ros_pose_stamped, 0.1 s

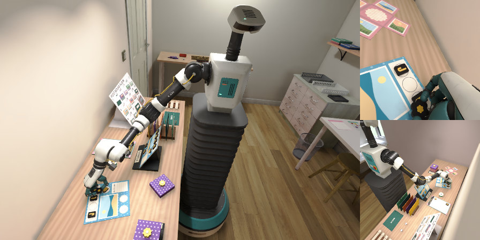R 439 -592 34, 1 18 -98, 75 -65 -11, 16, tips 18 25 107, 18 67 108, 6 45 63, -10 43 56, -22 42 51. Base. Camera 948 -231 888, -81 0 -59, -6 99 9
pose: {position: {x: 0.4391, y: -0.5921, z: 0.0341}, orientation: {x: -0.908, y: -0.409, z: -0.044, w: 0.079}}
gripper: {position: 0.0160}
thumb: {thumb_x: 0.0177, thumb_y: 0.0249, thumb_z: 0.1070}
index: {index_x: 0.0179, index_y: 0.0670, index_z: 0.1079}
middle: {middle_x: 0.0065, middle_y: 0.0450, middle_z: 0.0629}
ring: {ring_x: -0.0100, ring_y: 0.0432, ring_z: 0.0558}
little: {little_x: -0.0220, little_y: 0.0417, little_z: 0.0506}
base: {forward: 0.0000, left: 0.0000, turn_left: 0.000}

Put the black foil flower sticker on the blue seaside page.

pose: {position: {x: 0.4519, y: -0.5743, z: 0.0331}, orientation: {x: -0.869, y: -0.487, z: -0.043, w: 0.078}}
gripper: {position: 0.0010}
thumb: {thumb_x: 0.0184, thumb_y: 0.0367, thumb_z: 0.1022}
index: {index_x: 0.0192, index_y: 0.0563, index_z: 0.1034}
middle: {middle_x: 0.0065, middle_y: 0.0450, middle_z: 0.0628}
ring: {ring_x: -0.0101, ring_y: 0.0434, ring_z: 0.0557}
little: {little_x: -0.0216, little_y: 0.0417, little_z: 0.0505}
base: {forward: -0.0001, left: -0.0001, turn_left: 0.000}
